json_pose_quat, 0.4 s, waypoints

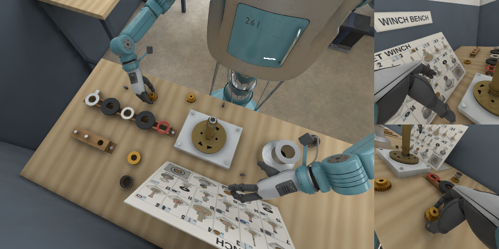R 336 -344 15, -12 32 -94, 94 34 0, 27, tips 15 18 124, 15 76 125, 6 43 74. L 533 99 156, -15 -48 -86, -87 48 -11, 96, tips 15 12 123, 21 -106 124, 4 -106 125. Base. Camera 643 -20 725, -32 -17 -93, -39 92 -4
{"right": {"position": [0.336, -0.344, 0.015], "rotation": [0.143, -0.564, -0.807, -0.099], "gripper": 0.027, "thumb": [0.015, 0.018, 0.124], "index": [0.015, 0.076, 0.125], "middle": [0.006, 0.043, 0.074]}, "left": {"position": [0.533, 0.099, 0.156], "rotation": [0.192, 0.480, -0.838, 0.177], "gripper": 0.096, "thumb": [0.015, 0.012, 0.123], "index": [0.021, -0.106, 0.124], "middle": [0.004, -0.106, 0.125]}, "base": [0.000, 0.000, 0.000]}

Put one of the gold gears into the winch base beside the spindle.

{"right": {"gripper": 0.007, "thumb": [0.016, 0.028, 0.124], "index": [0.016, 0.064, 0.125], "middle": [0.006, 0.043, 0.072]}}
